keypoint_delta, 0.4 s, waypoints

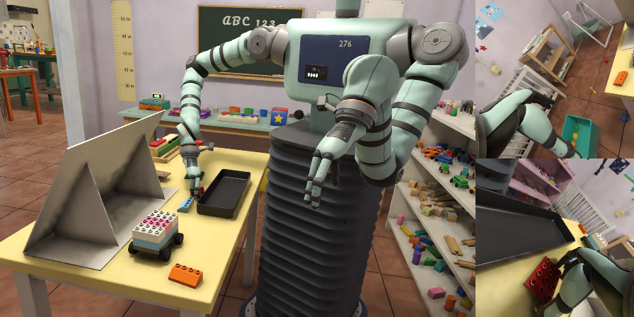R -117 450 927, 0 100 1, 19 1 -98, 44, tips 12 0 99, 12 77 99, 5 37 62. L 154 214 473, 0 100 0, 61 0 79, 81, tips 13 10 103, 18 -89 104, 3 -90 105. Base. Camera 457, 2 33 94, 100 -5 0

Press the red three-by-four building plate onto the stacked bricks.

R500502500501501490498500509t500507498i500495499m500500500 L499500500 B500500500
